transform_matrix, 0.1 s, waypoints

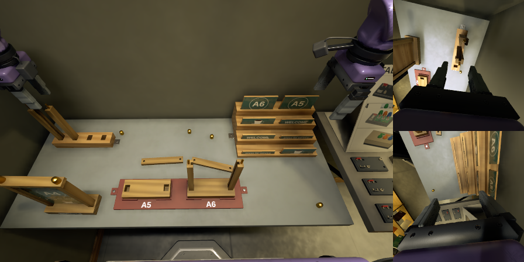R 469 -346 302, 0 0 -100, 100 0 0, 94. L 539 457 251, 0 -1 -100, 100 -1 0, 50. Head -1 54. Camera 123 -1 656, 58 -1 -81, -2 -100 0
right matrix: 0.004 1.000 0.003 0.469 1.000 -0.004 -0.001 -0.346 -0.001 0.003 -1.000 0.302; gripper: 0.094
left matrix: 0.005 1.000 -0.002 0.539 1.000 -0.005 -0.006 0.457 -0.006 -0.002 -1.000 0.251; gripper: 0.050
head: -0.016 0.951

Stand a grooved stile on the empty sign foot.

right matrix: 0.005 1.000 0.003 0.468 1.000 -0.005 -0.001 -0.346 -0.001 0.003 -1.000 0.302
left matrix: 0.003 1.000 0.003 0.540 1.000 -0.003 0.003 0.461 0.003 0.003 -1.000 0.252
head: -0.013 0.951
